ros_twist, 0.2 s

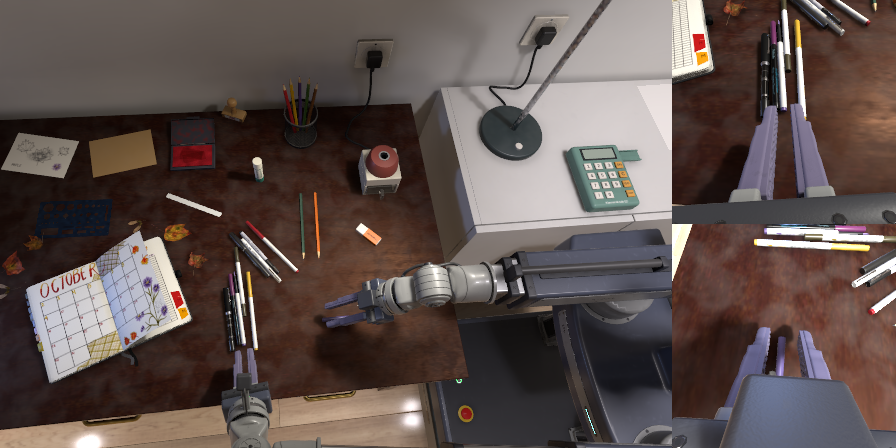R 631 -181 45, 72 0 -70, 0 -100 0, 27. L 814 -112 55, 9 -75 -66, -99 -11 0, 12. Camera 716 18 991, -11 -39 -91, -99 11 7

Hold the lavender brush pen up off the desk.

right_twist: {linear: {x: -0.030, y: -0.001, z: -0.029}, angular: {x: 0.00, y: 0.20, z: 0.00}}
right_gripper: {position: 0.027}
left_twist: {linear: {x: 0.008, y: -0.019, z: -0.086}, angular: {x: 0.51, y: 0.05, z: 0.00}}
left_gripper: {position: 0.012}
